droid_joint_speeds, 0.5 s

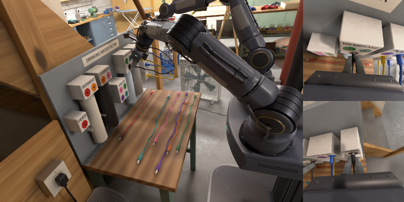R joints 7 28 -1 70 -4 47 -9, 647 -322 319, 57 14 -81, -1 -98 -17, 12. L joints -23 58 27 56 -61 57 59, 651 -111 279, 57 -15 -81, -2 -99 17, 12. Torso joints 465. Base. Camera 213 716 613, 35 -78 -52, -94 -33 -12

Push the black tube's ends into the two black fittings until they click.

[0.00, 0.04, 0.00, -0.04, 0.01, -0.02, 0.00, 1.00, 0.00, 0.05, -0.01, -0.08, 0.00, 0.00, -0.03, 1.00, 0.000, 0.000, 0.000, 0.000]
